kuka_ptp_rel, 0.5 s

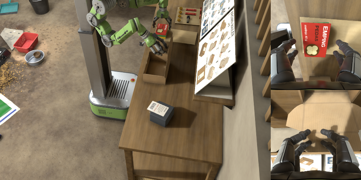R joints 26 -33 58 115 157 120 33, 471 -301 1057, 71 0 -71, 0 100 0, 26, tips 18 -21 147, 18 21 147, -18 21 147, -18 -21 147. L joints -3 -44 83 69 126 140 -52, 400 179 888, 0 0 -100, 100 -2 0, 110, tips 19 63 147, 18 -63 146, -18 -63 147, -18 63 147. Torso joints 717. Base. Camera 625 -1677 2286, -16 63 -76, 98 21 -4

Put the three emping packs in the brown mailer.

R: PTP_REL {A1 0.02, A2 -0.68, A3 1.09, A4 -0.58, A5 0.14, A6 -0.24, A7 0.08}
R: GRIP(26.5)
L: PTP_REL {A1 0.12, A2 3.16, A3 -9.19, A4 -0.51, A5 8.01, A6 -11.68, A7 7.89}
L: GRIP(99.4)
L: SET_thumb({thumb_x -1.0, thumb_y -3.4, thumb_z -0.3})
L: SET_index({index_x 0.0, index_y 5.3, index_z 0.6})
L: SET_middle({middle_x 0.0, middle_y 5.2, middle_z 0.6})
L: SET_ring({ring_x 0.0, ring_y -5.5, ring_z 0.8})
SET_torso({t1 -1.2})
